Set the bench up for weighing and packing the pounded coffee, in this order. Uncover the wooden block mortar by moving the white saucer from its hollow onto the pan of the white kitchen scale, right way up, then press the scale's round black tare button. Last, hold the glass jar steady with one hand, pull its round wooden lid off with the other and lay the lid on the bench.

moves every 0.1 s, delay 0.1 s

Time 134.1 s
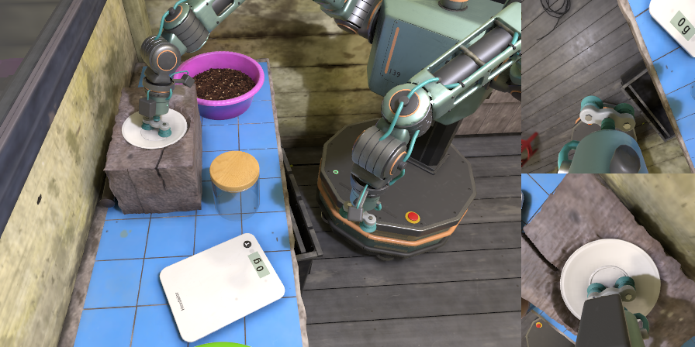C548 R436657425480594472411494546040e504580488 L547661365500600500426500567040e609571399

hold
R500502500
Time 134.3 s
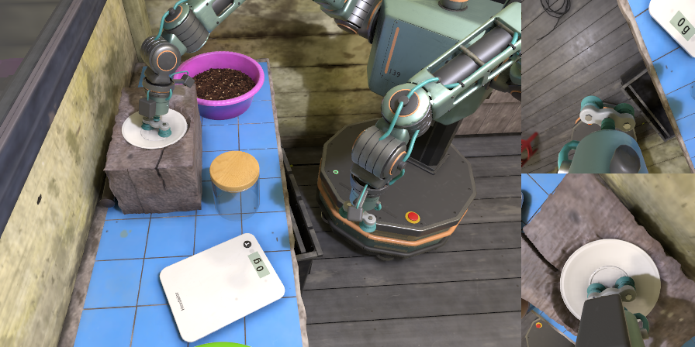C548 R436657425480594473411494546000e504580488 L547661365500600500426500567040e609571399

hold
R500500501
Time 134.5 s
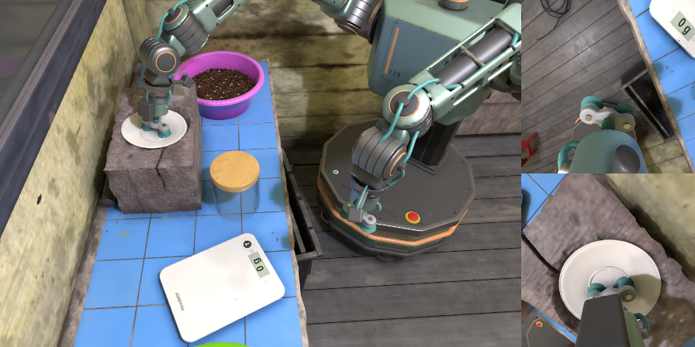C548 R436657424480594474411494546000e504580487 L547661365500600501426500567040e609571399

R500494501
R500485501 L501500500
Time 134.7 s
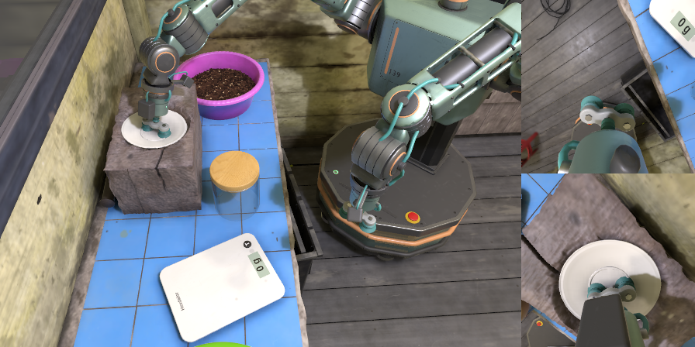C548 R436657424481595474411494546000e504581487 L547661365500600500426500567040e609571399

R500476501
R500473500 L501499500
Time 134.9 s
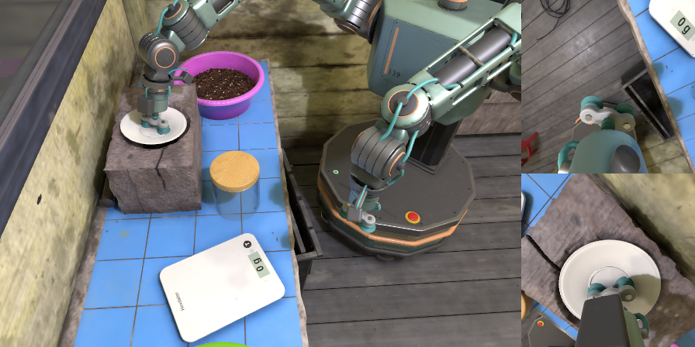C548 R436654425480594473411495546000e505579488 L547661365500600500426500567040e609571400

R500476500
R500481500
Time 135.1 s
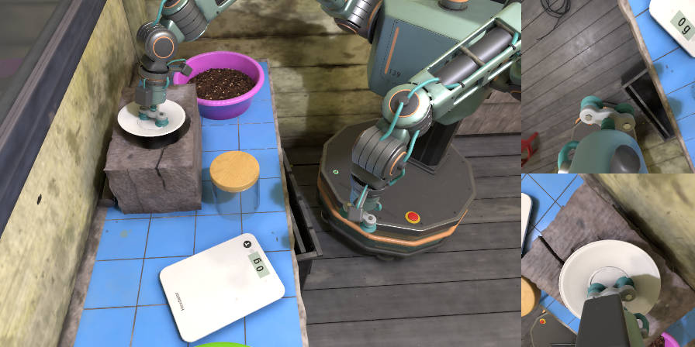C548 R436648425480594473411494546000e506577489 L547661365500600500426500567040e609570399

R500489500
hold
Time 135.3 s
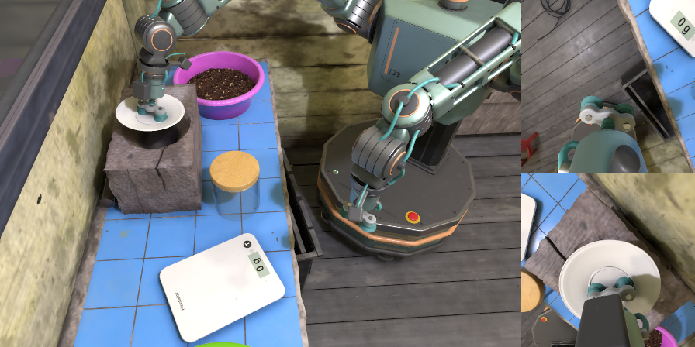C548 R436645425480594473411495546000e507576489 L547661365500600500426500567040e609570399

R500499500499499501500
hold
R501499499
